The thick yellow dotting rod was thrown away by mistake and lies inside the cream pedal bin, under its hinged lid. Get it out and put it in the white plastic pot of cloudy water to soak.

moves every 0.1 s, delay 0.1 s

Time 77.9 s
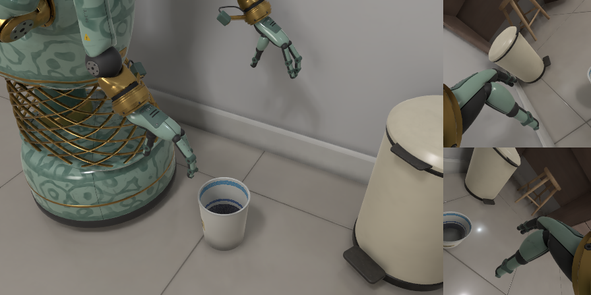C540 R475623386500600500588500452081t513490603i518589604m503590605e445526401 L528618461500600500412500548081t513510603i518411604m503411605e489525485

hold
Lt506497501i500497499m500499500
Lt531478501i501492497m500492499
Lt548452489i503480488m500478494
Lt542431472i504474481m500472489
Lt509426460i504477481m500475486
Lt488447469i502486487m500482487
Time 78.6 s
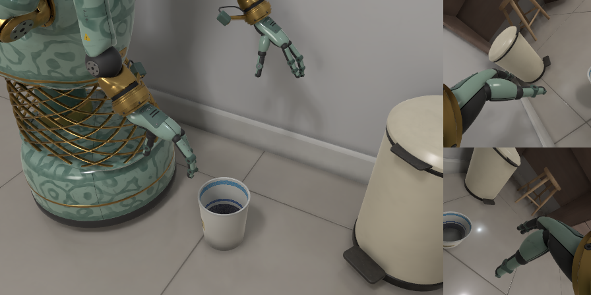C540 R475623386500600500588500452081t513490603i518589604m503590605e445526401 L528618461500600500412500548063t562468595i520394596m503390600e489525485

Lt483472483m500490491
Lt488488492i500496495m500495495
Lm500498497
L503498492499501499500t496497499
L509496480497502497500m500498498
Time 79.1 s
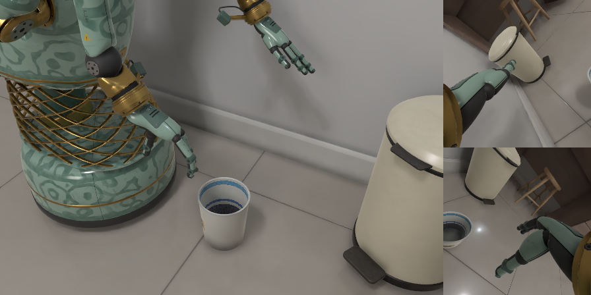C540 R475623386500600500588500452081t513490603i518589604m503590605e445526401 L528618461500600500412500548024t549414562i522382585m503372587e489525485

R499500500 L514493469496502495500
L518491460494503494500
L520490454493504494500m500498498
L521489453493504494500
L521489453493504493500
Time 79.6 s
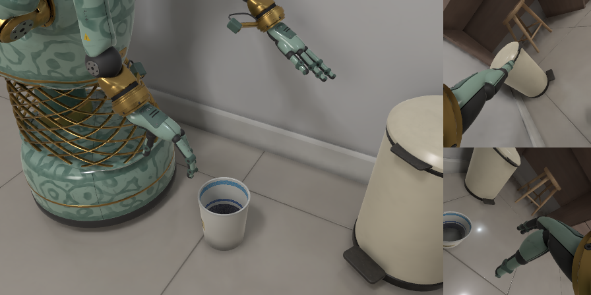C540 R475623386500600500588500452081t513490603i518589604m503590605e445526401 L536614443508599492415511552024t547413562i522382585m503370585e490528477

L522489452493504492500
L521490454493503493500
L519491458493503494500
L516492466494503495500
L512494475495502496500
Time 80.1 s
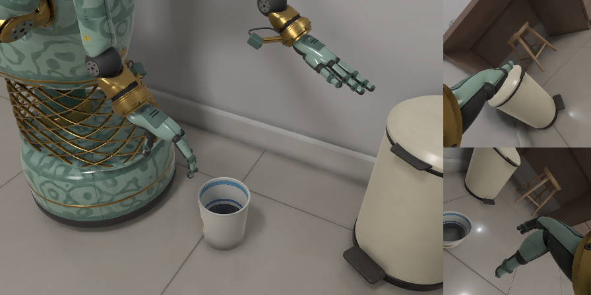C540 R475623386500600500588500452081t513490603i518589604m503590605e445526401 L548609417518596480421526555024t547413562i522382585m503370585e491538467

L507496485497501497500
L502498495499501498500
L500500500
L500500501
hold
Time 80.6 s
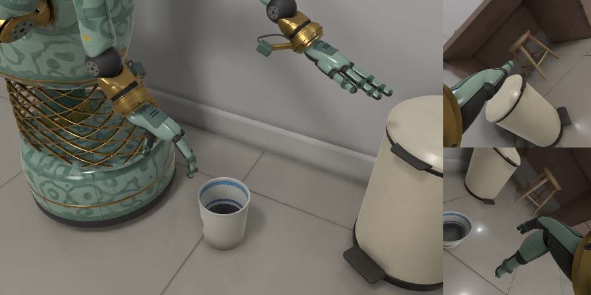C540 R475623386500600500588500452081t513490603i518589604m503590605e445526401 L552607409522594475424532556024t547413562i522382585m503370585e492543465

R500502501 L499502501
R500507501e501508499 L499507501e501510500
R500514500e500515499 L499514501e501517500
R499520500e501521499 L500519501e501522500
R499524500e504525498 L500524500e502526499
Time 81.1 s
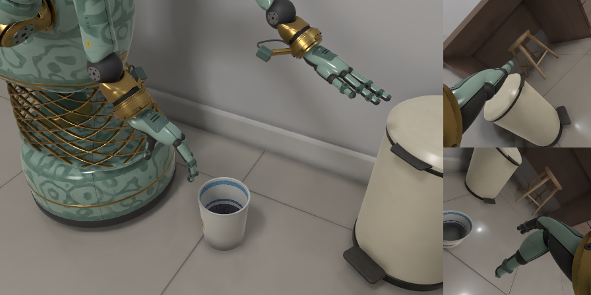C540 R475626386500600500588500452081t513490603i518589604m503590605e445529401 L552611410522594475424532556024t547413562i522382585m503370585e492546465

R500524500e504525498 L499524500e502526499
R500521500e502523499 L499521501e501523500
R499519501e501521500 L499519501e501522500
R500519501e501521500 L500519501e501522500
R500520500e501521499 L500519500e501523499
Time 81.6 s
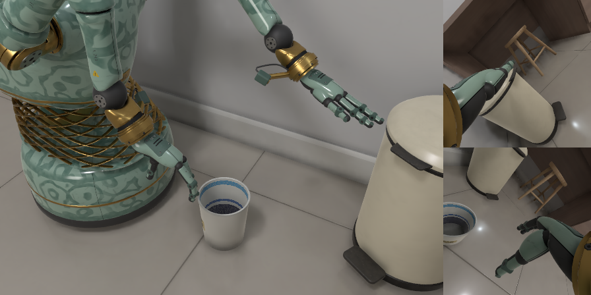C540 R474638386500600500588500452081t513490603i518589604m503590605e446542401 L552623410522594475423532556024t547413562i522382585m503370585e493558465

R500521500e501522499 L499520500e501523499
R500521501e501522499 L499521501e501523500
R499520501e500521500 L500520501e501523500
R499519500e500521500 L500520501e501523500
R500518500e500520500 L499518500e501522500
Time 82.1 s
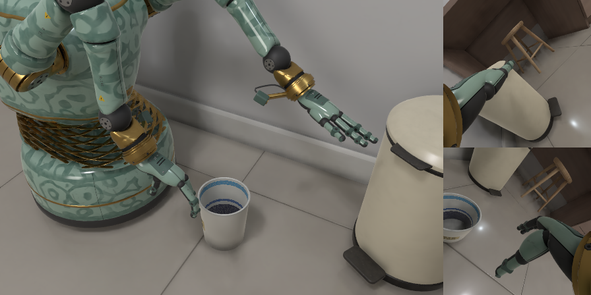C540 R475650386500600500588500452081t513490603i518589604m503590605e446553401 L552634410522594475424532556024t547413562i522382585m503370585e493569465

R500515500e497517501 L499514500e500519500
R500508500e496511501 L500508501e499513500
Le500506500
L499500500
hold
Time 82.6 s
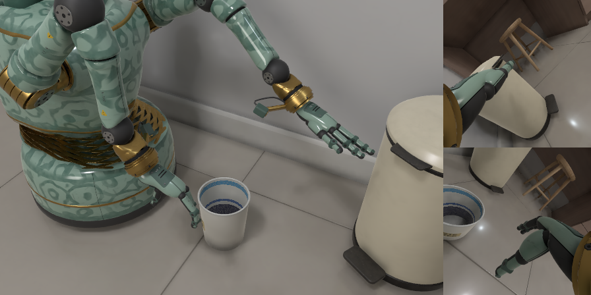C540 R475656386500600500588500452081t513490603i518589604m503590605e445559401 L552641410522594475424532556024t547413562i522382585m503370585e492576465

hold
hold
L509500494
L519500487
L522498485
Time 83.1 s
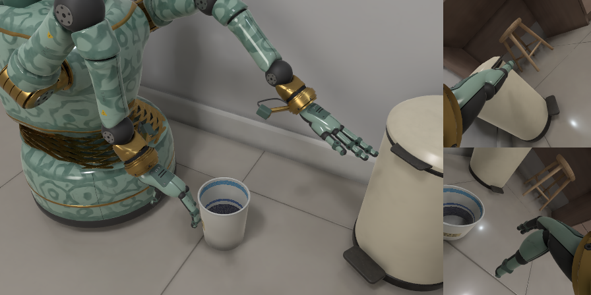C540 R475656386500600500588500452081t513490603i518589604m503590605e445559401 L555641407521594475423532556024t547413562i522382585m503370585e493578464

L519493487499499499500
L510484492
L504477498
L505477503498500498500
L510481506497499496500m501500500
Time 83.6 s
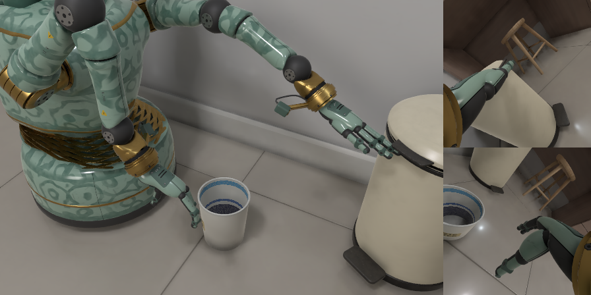C540 R475656386500600500588500452081t513490603i518589604m503590605e445559401 L562634403522594475423533555023t547413562i522382585m503371586e495587463

L515486509496498494500m500499499
L517490510495497493500m500500499
L517495513495496492500m499499498
L515498516496496491500m498499498
L514500517496496491500m498498497
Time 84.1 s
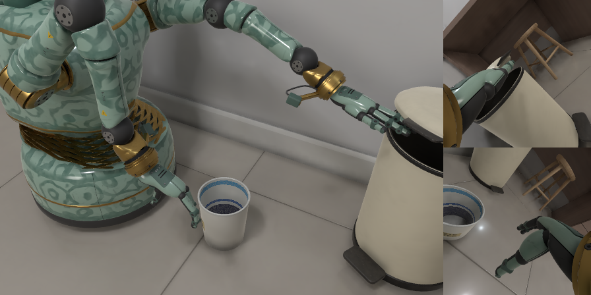C540 R475656386500600500588500452081t513490603i518589604m503590605e445559401 L571628408535589469426546549023t547413562i522382585m505372587e497586466

L514500517496496491500m498498497
L514501518496496490500m498499498
L513501518496496490500m498499498
L511501515496496492500m499498498
L509501512497497493500m499497497
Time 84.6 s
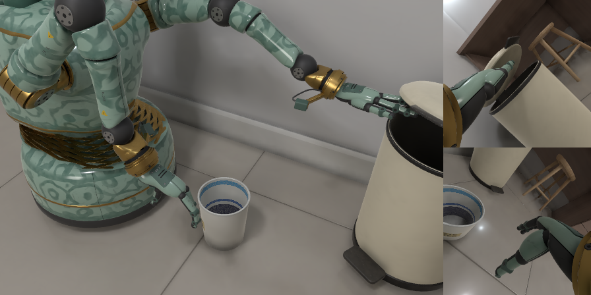C540 R475656386500600500588500452081t513490603i518589604m503590605e445559401 L579628417552579466432562540023t547413562i522382584m503372585e500586469

L505500507
Lm499499499
Lm499500500
hold
Lm499500500
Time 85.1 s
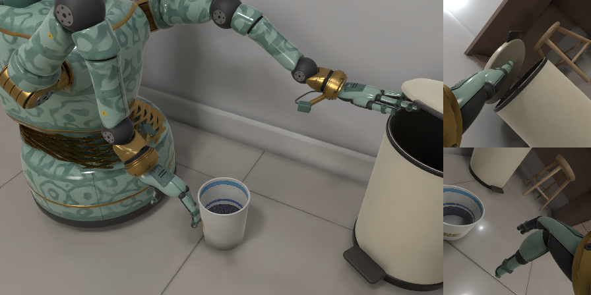C540 R475656386500600500588500452081t513490603i518589604m503590605e445559401 L581628419556576466434565537024t547413562i522382584m504371585e501588470

hold
L499499501m499500500
hold
hold
Lm499499499
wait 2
Lt503502501i500499499m500499500
Lt516516510i499506506m500505505
Lt518540525i497517514m500517512
Lt499564537i496526518m499524514
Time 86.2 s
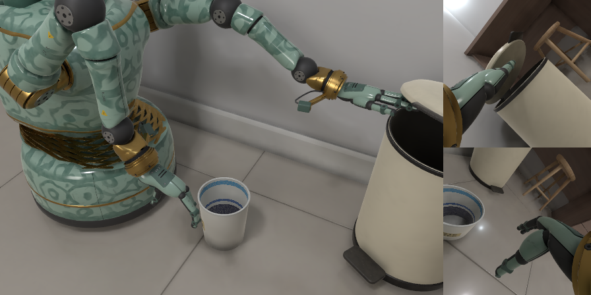C540 R475656386500600500588500452081t513490603i518589604m503590605e445559401 L581628419556576466434565537025t552416565i522382585m504374589e501587470

Lt463576533i497519512m499528511
Lt454561518i499514507
Lt464533505m500514503
Lt483518498m500508501
Lt493508498
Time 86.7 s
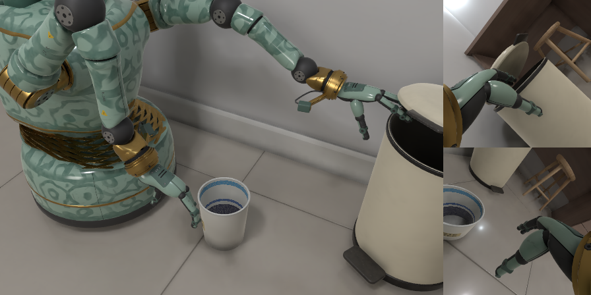C540 R475656386500600500588500452081t513490603i518589604m503590605e445559401 L581628419556576466434565537081t522502606i518410604m504409605e501588470

L499500500t494496500i500508502m500506500
L502504499500499500500t496495500i500508501
L504508498t497495500i500507500m500504499
L505510497t499496500i500504500m500504500
L504509498t500495500i500505500m500505500
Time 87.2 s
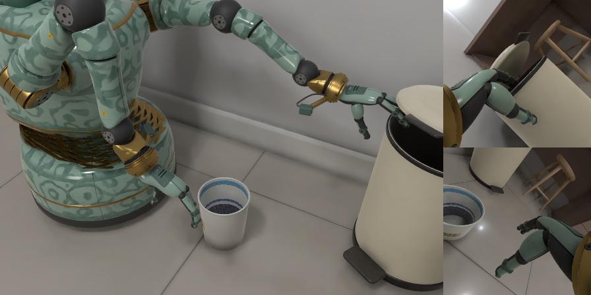C540 R475656386500600500588500452081t513490603i518589604m503590605e445559401 L583630418556576466434565537072t513503604i518419605m504418605e501591469

L502505499t500495500i500506500m500505500
Lt500495500m500505500
Lt500495500i500505500m500505500
Lt500495500i500506500m500505500
Lt500495500m500505500
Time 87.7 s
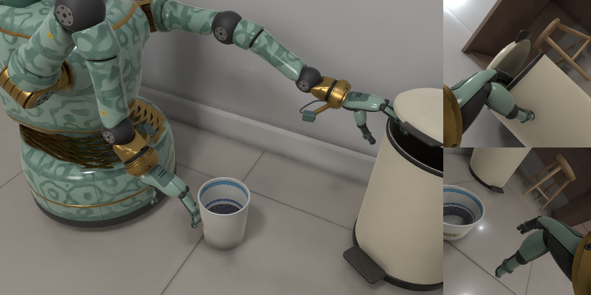C540 R475656386500600500588500452081t513490603i518589604m503590605e445559401 L584633417556575466434566537058t513496604i518426605m504426605e501596469

Lt500495500i500505500m500505500
Lt500496500i500505500m500505500
Lt500496500i500505500m500505500
Lt500496500i500505500m500505500
Lt500496500i500505500m500505500
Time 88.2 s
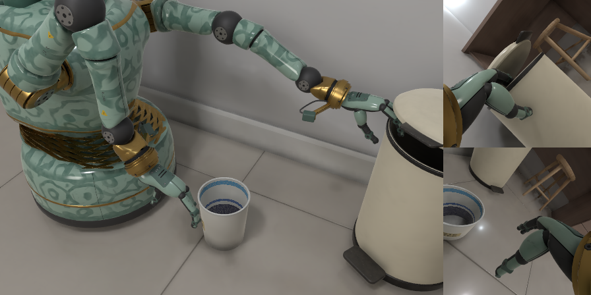C540 R475656386500600500588500452081t513490603i518589604m503590605e445559401 L584633417556575466434566537043t513490604i518435605m504434606e501596469

Lt500496500i500505500m500505500
Lt500496500i500505500m500505500
Lt500496500i500505500m500505500
Lt500496500i500505500m500505500
Lt500495500i500505500m499505500
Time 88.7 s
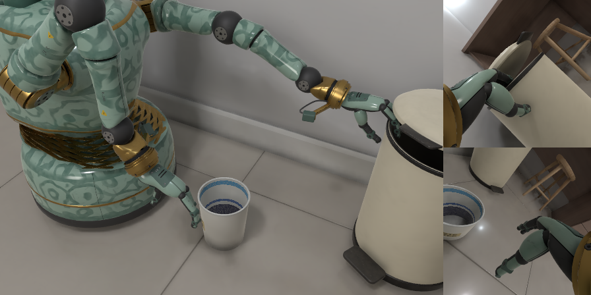C540 R475656386500600500588500452081t513490603i518589604m503590605e445559401 L584633417556575466434566537029t513484605i518442605m504442605e501596469

Lt500495500i500505500m499505500
Lt500495500i500505500m500505500
Lt500495500i500499500m500506500
Lt500497500i500499500m500506500
Lt500500499m500506500
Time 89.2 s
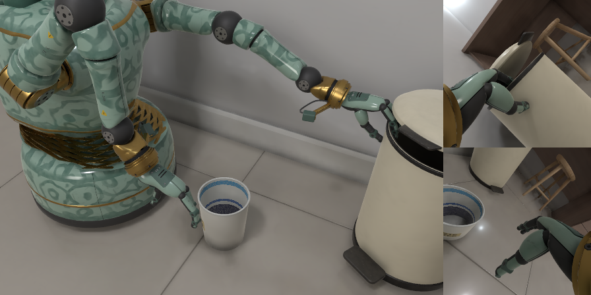C540 R475656386500600500588500452081t513490603i518589604m503590605e445559401 L584633417556576466434566537017t513478605i518447606m503450606e501596469

Lt500501500m500506500
Lt501488497i499508498m500501499
Lt503473490i499517493m500504496
Lt505462481i499525488m501507494
Lt505462479m501508494
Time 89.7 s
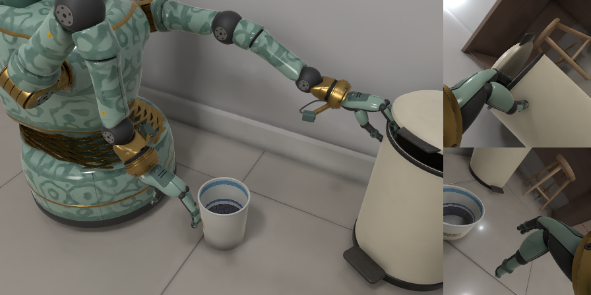C540 R475656386500600500588500452081t513490603i518589604m503590605e445559401 L584633417556576467434565537008t513475604i517450604m503458604e501596469

Li499518492
L499498501499500498500m499508495
Li499516493
Lt504465480m500509495
hold
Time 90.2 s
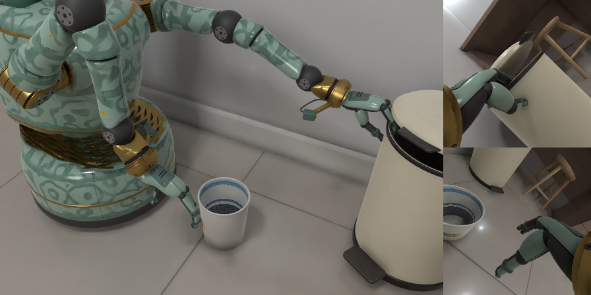C540 R475656386500600500588500452081t513490603i518589604m503590605e445559401 L584633418554577467432563537004t514472603i518453602m502458603e501596469

L499497500
L499494500
L499491500
L499489500
L499487501
L498487501i499514494
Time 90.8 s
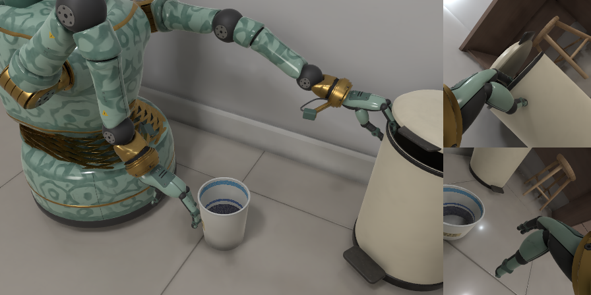C540 R475656386499600500588501452081t513490603i518589604m503590605e445559401 L584633418554578467432563537003t514473603i518454602m502459604e501595469

Li499517492
hold
hold
L490491505498500496500
L481491509498501495500
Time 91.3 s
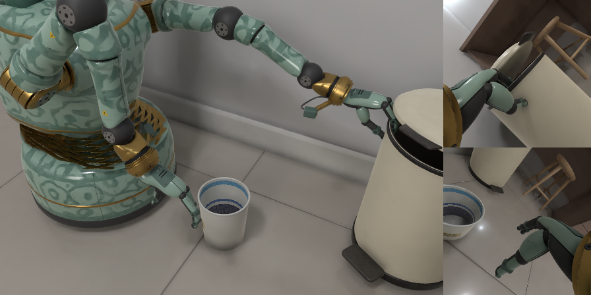C540 R475656386499600500588500452081t513490603i518589604m503590605e444559401 L584632418554578468432563537003t513473603i517455602m502459604e501593469

L477490511
L477491511498501495500
L478492511
L478492511
L478493511499501496500
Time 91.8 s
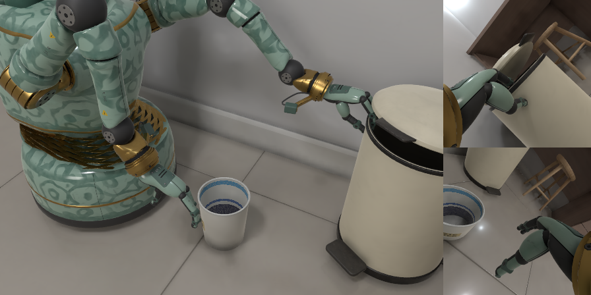C540 R475656386499600500588500452081t513490603i518589604m503590605e445559401 L574631423556576466434565537003t513472603i517455602m502459604e498579470

R499500500 L478489512
L478489512498501496500
L478490512
L478492512499500497500
L479493511
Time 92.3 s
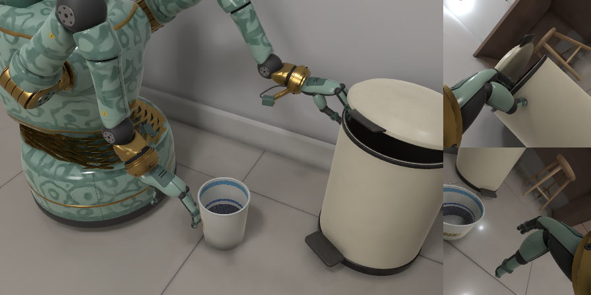C540 R475656386499600500588500452081t513490603i518589604m503590605e445559401 L563630429557574465436567537003t514472603i517455603m502458604e494571472

L483497508
L488500506
L493500504
L496500502
Lt504468482i500519490m503510493
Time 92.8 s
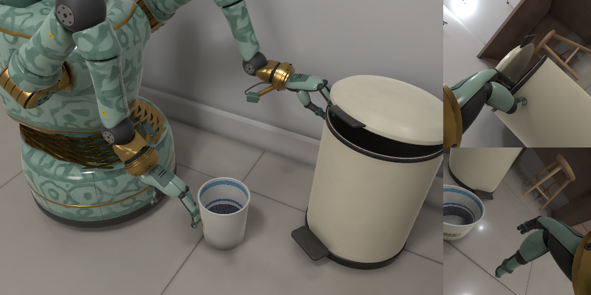C540 R475656386500600500588500452081t513490603i518589604m503590605e445559401 L556630433558574465436567537003t514470603i517453603m501457605e492568473

hold
L498495501500500499500
hold
hold
hold
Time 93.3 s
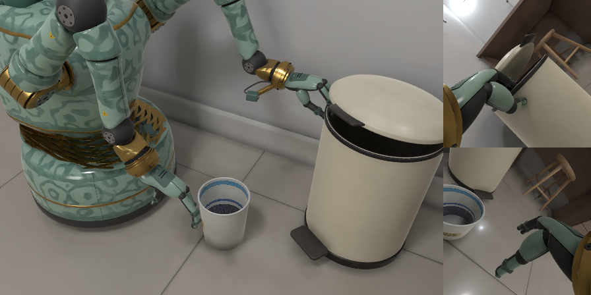C540 R475656386499600500588501452081t513490603i518589604m503590605e445559401 L556630433557575466435567537002t514470603i517453603m503457605e492567473

L498494501500500499500
hold
hold
hold
Rt500501500i500499500m500499500 Lt504468483i499517491
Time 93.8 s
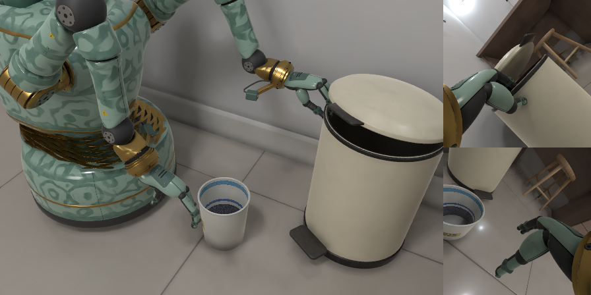C540 R475656386499600500588500452081t513490603i518589604m503590605e445559401 L556630433557575466435566537002t514470603i517454603m503457605e491567473

Rt500509501i500491501m500491500 L500500499t501484494i500509496m500505497
Rt500511501i500487501m500488500 Lt499500500i499500500m500499500
Rt500514501i500487501m500488500 Lt500501500i499499500m500498500
Rt500512500i500488500m500488500 L500500500500500500500t500501499i499497500m500497500
Rt500512500i500489500m500488500 Lt500501499i500496500m500496500
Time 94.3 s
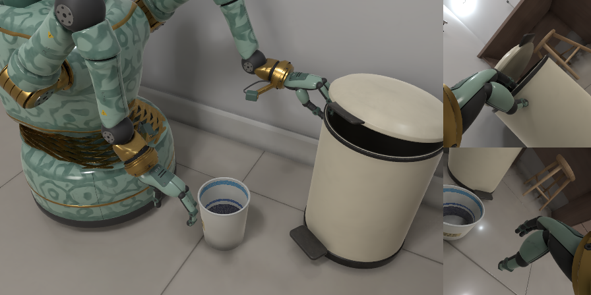C540 R475656386500600500588500452064t513501605i518576606m503578605e445559401 L556629433558574466436567537007t514475604i517453603m503457605e492567473

Rt500511500i500490500m500488500 Lt500505500i500489502m500486501
Rt500506500i500498500m500498500 Lt499513500i501483502m500479500
Rt501520497i500489498m500495499 Lt499515501m501479499
Rt500501500i500497500m500498500 Lt499508501i500493501m501481498
Rt501513497i500488498m500492499 Lt499501500i500498500m501487498
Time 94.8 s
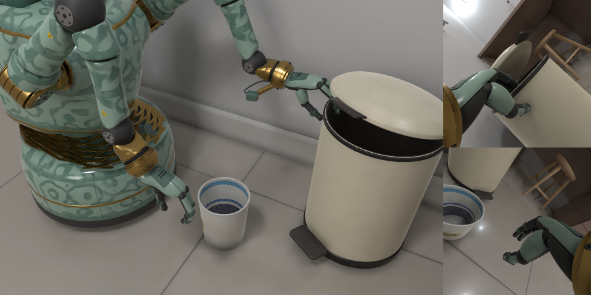C540 R475656386500600500588500452034t513518604i518563605m503566605e445560401 L556630433558574465436567537037t513486604i518437605m503437605e492568473

Rt500494501i500503501m500499501 Lt500498500m501492499
Ri500504500 Lm500497500
Rm500502500 L500494499500501498500m500500501
L504485497m500503501
R506496502499498498500 L506477498501499501500m500505501
